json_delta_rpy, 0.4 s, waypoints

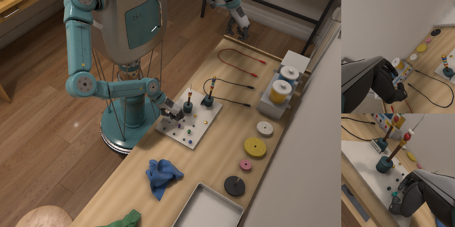R 421 -130 24, 1 0 -100, 93 37 1, 12, tips 18 28 106, 17 66 107, 6 43 74. L 459 231 304, 0 0 -100, -100 0 0, 12, tips 17 -28 107, 18 -66 108, 6 -43 74. Base. Camera 891 -759 1133, -36 47 -81, 75 66 5

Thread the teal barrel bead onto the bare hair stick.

{"right": {"position": {"x": 0.8, "y": 0.6, "z": -14.5}, "grip": 0.12, "thumb": {"thumb_x": -0.1, "thumb_y": 0.1, "thumb_z": -0.1}, "index": {"index_x": -0.1, "index_y": -0.3, "index_z": -0.1}, "middle": {"middle_x": 0.0, "middle_y": 0.1, "middle_z": 0.0}}, "left": {"position": {"x": 0.1, "y": 0.1, "z": 0.4}, "thumb": {"thumb_x": -0.5, "thumb_y": 0.2, "thumb_z": -0.8}, "index": {"index_x": 0.0, "index_y": -0.1, "index_z": -0.2}, "middle": {"middle_x": 0.0, "middle_y": 0.0, "middle_z": 0.1}}, "base": {"forward": -0.2, "left": 0.0, "turn_left": 0.0}}
